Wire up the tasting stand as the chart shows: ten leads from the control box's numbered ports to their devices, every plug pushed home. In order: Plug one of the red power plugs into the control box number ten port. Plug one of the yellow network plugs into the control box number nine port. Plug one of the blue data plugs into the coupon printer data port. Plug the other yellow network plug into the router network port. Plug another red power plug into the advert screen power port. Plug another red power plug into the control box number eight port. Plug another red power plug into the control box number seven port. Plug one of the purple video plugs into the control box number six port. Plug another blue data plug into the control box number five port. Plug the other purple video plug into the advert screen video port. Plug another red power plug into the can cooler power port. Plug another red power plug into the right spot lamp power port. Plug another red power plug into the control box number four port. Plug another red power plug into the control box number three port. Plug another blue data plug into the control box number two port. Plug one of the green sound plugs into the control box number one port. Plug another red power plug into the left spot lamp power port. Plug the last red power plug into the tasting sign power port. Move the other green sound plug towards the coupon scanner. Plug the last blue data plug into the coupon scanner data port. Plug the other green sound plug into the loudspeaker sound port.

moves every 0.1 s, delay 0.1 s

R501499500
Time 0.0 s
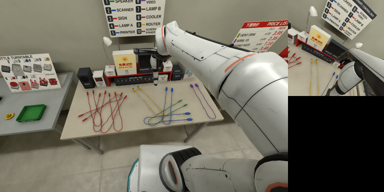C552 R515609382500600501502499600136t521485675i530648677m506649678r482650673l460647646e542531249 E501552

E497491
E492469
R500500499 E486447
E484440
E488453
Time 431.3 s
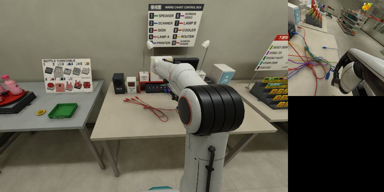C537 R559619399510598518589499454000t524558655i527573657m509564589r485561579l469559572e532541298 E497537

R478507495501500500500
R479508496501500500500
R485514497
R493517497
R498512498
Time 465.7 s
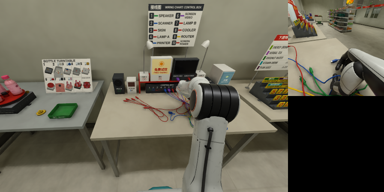C537 R612646412533585542579500439005t524548654i525586657m509561605r486557594l469555584e545549312 E497537

R501505487500495500500
R500504487500495500500
R500504487500495500500
R500502492
Rt500499501
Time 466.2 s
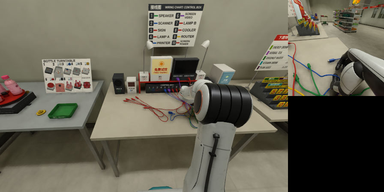C537 R612650406529585545584500446005t524548654i525586657m509561605r486557594l469555584e545545305 E497537

hold
hold
hold
hold
hold
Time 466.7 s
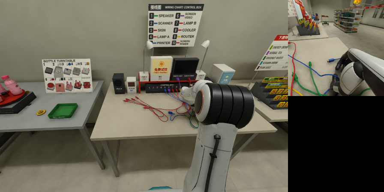C537 R612650405529585545585500447006t524547655i525586657m509561605r486557594l469555584e545545305 E497537

R499499499t500497499i500503499
R498498499t500490499i499508500
R498497499t499483501i498513500
R498496500t494478507i496516508
R498497500t494476516i497517518
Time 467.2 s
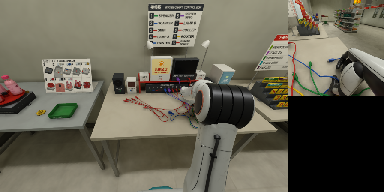C537 R612649405529585545585500447019t524537655i524594657m509562605r486557594l469555584e545545305 E497537

R498497500t497484519i498516519
R498497500t502490513i500512511
R497497500t499491506i500516504
R497499500t502492502
R498498499t498493500
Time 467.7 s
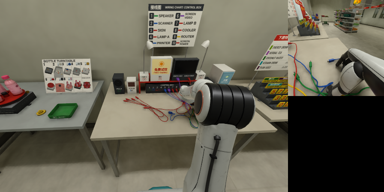C537 R611648406529585545585500447055t522513676i521617678m509562605r486557594l469555584e544544304 E497537

R498498499t502495499i500501500
R498497500t500499500i500499500
R498497500t500501500
R498497500
hold
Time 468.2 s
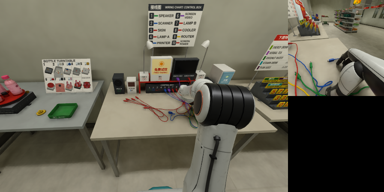C537 R609647406529585545585500447068t522505677i521627678m509562605r486557594l469555584e544544304 E497537

hold
hold
hold
hold
hold
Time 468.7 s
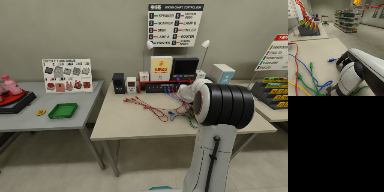C537 R609647406529585545585500447066t521506677i521626678m509562605r486557594l469555584e544544304 E497537

hold
R500488500500501500500t500505500i500495500
R500478501500502500500t500511500i500490500
R499473501500503500500t500512500i500489500
R501476503499504500500t500510498i500489494
R506485508499505500500t500508492i500495498
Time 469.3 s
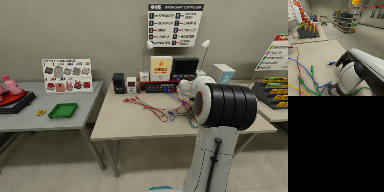C537 R609638406530585544583499444050t521517677i521615678m509562605r486557594l469555584e543543302 E497537

R511496513500507500500t500503498i500496493
R513502515500508500500t500500499
R513502516501508500500t500497505i500498496
R513501516501508500500t501500500
R513501515500508499500t500501499
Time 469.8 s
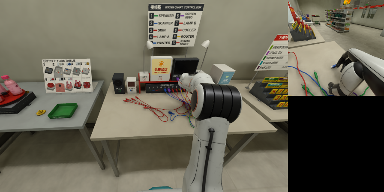C537 R614636413535585539575500434043t522521674i521609670m509562605r486557594l469555584e546549312 E497537

R513501516500507499500t500503495i500499500
R511501515501506500500t500504501i501495499m500500499r500500499l501500499
R507500509501504500500t499501496i500500499m500501500r499500500l501500500
Ri500501500m500500501
Rm500500501r500500501l500500501
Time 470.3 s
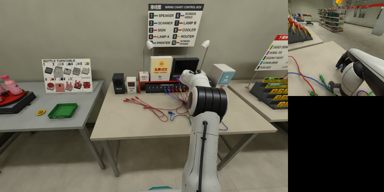C537 R621637420540585534566500425038t522525671i522607669m509562605r486557593l470555584e549559323 E497537

R500499499
R501500500t500502496i500497495
R504502504500503500500t502508486i502492486
R507504508500505500500t503512487i503489488
R509506511500506499500t502511491i502490493
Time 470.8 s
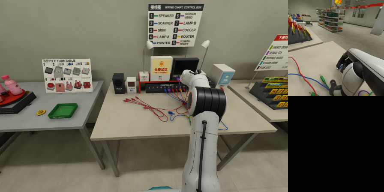C537 R622638422541585533564500423030t522530660i523601660m509562606r486557594l470555585e550560325 E497537

R509505511501506499500t501509497i501491499
R509505511501506500500
R509505511501506500500i501496500
R509506511500505499500t500503500i500498500
R509506511500505499500
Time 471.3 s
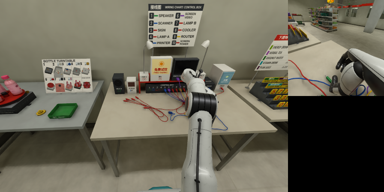C537 R627641428544585529554500416014t524541654i525591657m509562606r486557594l470555585e553573335 E497537

R507507510501504500500t500498500
R505509508501503500500t501501499i501496498m500500498r500500498l501500499
R504510506t501501501i500499500m500500499r500500499l501500500
R504510506500501499500t500503500i500497499l500500499
R502505503t500501501i500501501m500500501r500500501l500500501
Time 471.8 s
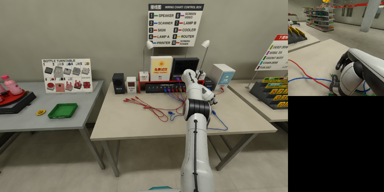C537 R630646432546585526549500413011t525543654i525589656m509562604r486557593l470555584e556587342 E497537

Ri500501500
R500498499501500500500
hold
hold
R499501499500501500500
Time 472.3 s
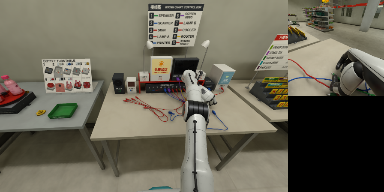C537 R631647433547585526548500412011t524544655i525590656m509562605r486557594l470555585e556590344 E497537

R499504499
R500506499500502500500
R500505499
R500504499501502500500
R500504498
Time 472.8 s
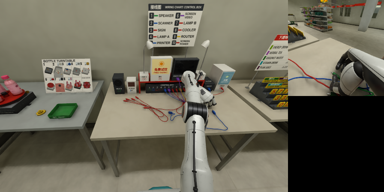C537 R631650433547585525546500411011t524544655i525590656m509562605r486557594l470555585e557593345 E497537

R500504498500501500500
R500503498
R500503498
R500502498
R500501498t500500499
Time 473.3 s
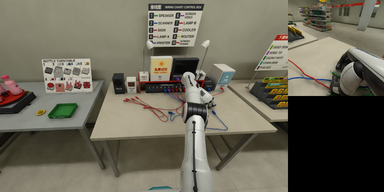C537 R631652433548585524545500411011t524544655i525590656m509562605r486557594l470555585e557594345 E497537

hold
hold
Rt500499500
Rt500502500i500497500
Rt500505500i500495500
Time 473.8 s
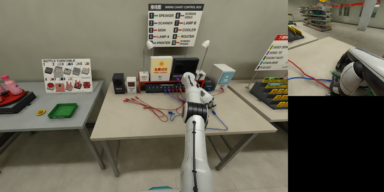C537 R631652432548585524545501411011t524544654i525590656m509562605r486557594l470555585e557594345 E497537

hold
Ri501495500
Rt500502500i501495500
Ri501495500
Rt500503500i500495500
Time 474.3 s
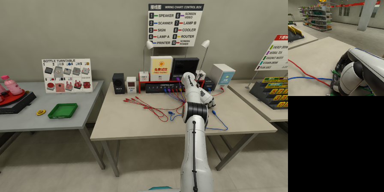C537 R631652432548585524545500411002t524549654i526582657m509562605r486557594l470555585e557594345 E497537

Rt500503500i500495500
Rt500499500i500498500
Rt500502499i500497498m500500499r500500499l500500499
Rt501506498i501494497m500500496r500500496l501500496
Rt501504499i501496498m500500495
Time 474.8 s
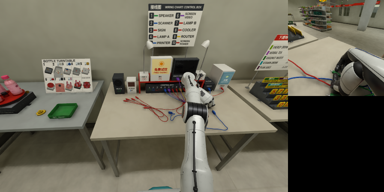C537 R631652432548585524545500411000t524550654i526579657m509561605r486557594l470555585e557594345 E497537

Rt501504499m500500495r500500496l501501496
Rt501505498i501495498m500500495r500500496l501501496
Rt500504498i500496498m500500496r500500496
Rm500500496r500501496l500501497
Rm500500496r500501496l500501497
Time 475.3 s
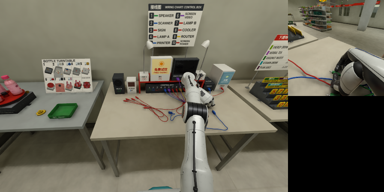C537 R631652432548585524545500411000t524551654i526578657m509562596r486557587l470556578e557594345 E497537

Ri501496498m500500496r499501496l500501497
hold
Rm500502498r499502498l500501498
hold
hold
R501495498m500500499r500502499
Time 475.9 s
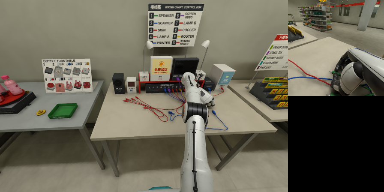C537 R631652432548585524545500411000t524551654i526578657m509563591r486559582l469558574e557594345 E497537

R502492498
R502490497
R501491497
R501490497
R501490497
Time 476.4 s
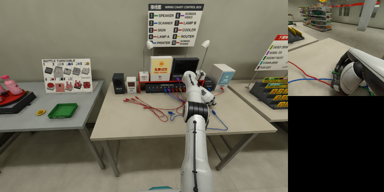C537 R632649432548585524545500411000t524551654i526578657m509563590r486561581l469558573e557592344 E497537

R501493498
hold
hold
hold
R503495496500499500500
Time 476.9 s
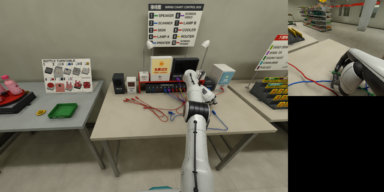C537 R633647431548585524545500411000t524551654i526578657m509563590r486561581l469558573e557591344 E497537

R507491494499498500500
R509489492500498500500t501505499r500500499
R509489493500498500500
R509489492t501505498i501495498
R510490492500499500500i501496498
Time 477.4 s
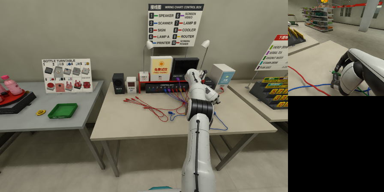C537 R636643429547585525547500412000t524551655i526578657m509563590r486561581l469558573e558586341 E497537

R510496493500498500500
R511502494
R511506494500499500500
R512505494
R512504494500499499500i500495497
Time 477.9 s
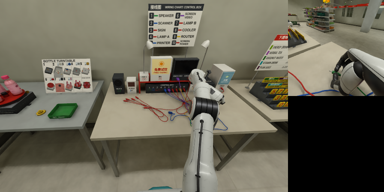C537 R642642426546585526550500413000t524552655i527578657m509563590r486561581l469558573e561582338 E497537

R511504494t500504498
R511504494500499500500
R511505494i501496498
R509508495500499500500
R506511497
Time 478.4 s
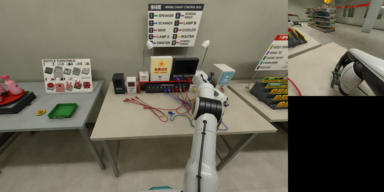C537 R648645423546585526551499414000t524551655i526578657m509563590r486561581l469558573e563581337 E497537

R504512498
R504510498
R502506498
R500501499501500500500
hold
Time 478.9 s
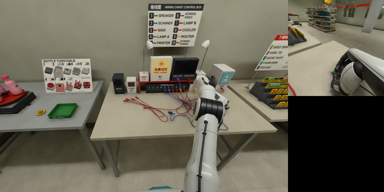C537 R651651422546585527552499414000t524552654i526578657m509563590r486561581l469558573e565582337 E497537

hold
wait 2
Rt500502499i500498499
Rt500501500i500499500
Rt500499500i500501500
Rt500498500i500502500
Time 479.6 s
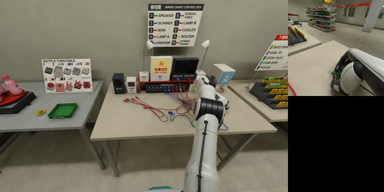C537 R651651422546585527552500414000t524551655i526578657m509563590r486561581l469558573e565582337 E497537

Rt500497500i500503500
Rt500497500i500503500
Rt500493500i499509500m500499506r500499502l500499502
Rt501495500m500498510r500499505l501496504
Rt501498500m500498510r500498505l501498507
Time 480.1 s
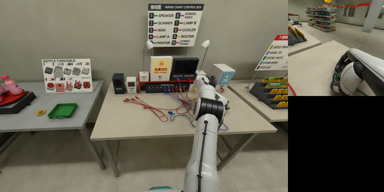C537 R651651422546585527552500414005t524547655i526583657m509563592r486560581l469558574e565582337 E497537

Rm499500508r500496506
Rt500501500i500500499m499501505r500497505l501499504
Rr500498504l500500502
Rm500500502r500500503l500500503
Rr500500503
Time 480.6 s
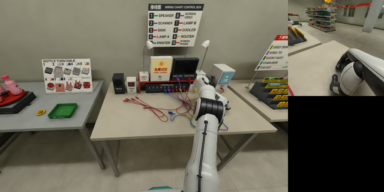C537 R651651422546585527552500414009t525545655i525589656m509562604r486556590l470555582e565582337 E497537

Rm500500501r500501502l501500502
Rr500501502
R499496499
R499491500l500500501
R498488501
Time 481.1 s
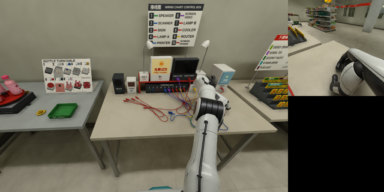C537 R651651422546585527551500414009t525545655i525589656m509561605r486557593l470555584e565582337 E497537

R498487501
R499487501
R499487500
R498491500
R499495500
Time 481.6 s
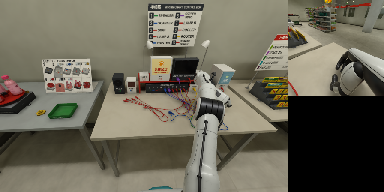C537 R651644423546585527551500414009t525545655i525589656m509561605r486557594l470555585e564581336 E497537

hold
hold
hold
R494492498500498500500t500501500
R489485496500496500500t500504499i500497499m500500499r500501499l501500498
R486480495500496500500t500501500i500499500m500501500r499500500l501500500
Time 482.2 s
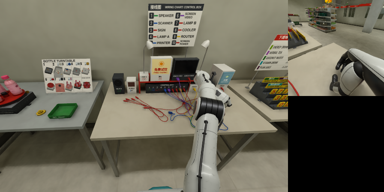C537 R650643423545585527552499415009t525545655i525589656m509561605r486557594l470555585e563579336 E497537

R485483496500496500500t500503499i500496499m500500498r500500498l500500498
R481490498500495500500t500500501i500499501m500500501r500500501l500500501
R475496499500495500500t500501499i500498499m500500501r500501500l500500499
R472499500500495500500t500500501i500500501r500500501l500500501
R472499501500494500500
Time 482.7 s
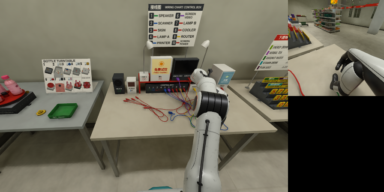C537 R640637422543585532560499420005t525548654i525586656m509561605r486557593l470555584e558568330 E497537

R472500500499494500500
R471499500499495500500
R472499500500495501500
R475499500500495501500
R484499500
